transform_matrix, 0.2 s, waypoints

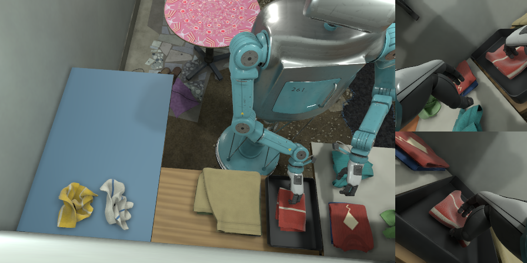R 425 13 42, 24 -3 -97, 96 -14 24, 45, tips 15 16 124, 21 77 125, 4 76 125. L 416 197 143, 17 -2 -99, -98 14 -17, 48, tips 15 -15 125, 21 -78 126, 4 -78 126. Base. Camera 585 -457 1213, -40 5 -92, 9 100 2
right matrix: 0.143 0.960 0.242 0.425 0.990 -0.140 -0.032 0.013 0.003 0.244 -0.970 0.042; gripper: 0.045; thumb: 0.015 0.016 0.124; index: 0.021 0.077 0.125; middle: 0.004 0.076 0.125
left matrix: -0.141 -0.976 0.169 0.416 -0.990 0.139 -0.024 0.197 0.000 -0.171 -0.985 0.143; gripper: 0.048; thumb: 0.015 -0.015 0.125; index: 0.021 -0.078 0.126; middle: 0.004 -0.078 0.126
base: 0.000 0.000 0.000

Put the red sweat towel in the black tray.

right matrix: 0.144 0.960 0.242 0.425 0.990 -0.141 -0.032 0.012 0.003 0.244 -0.970 0.045; thumb: 0.015 0.017 0.124; index: 0.021 0.077 0.126; middle: 0.004 0.077 0.125
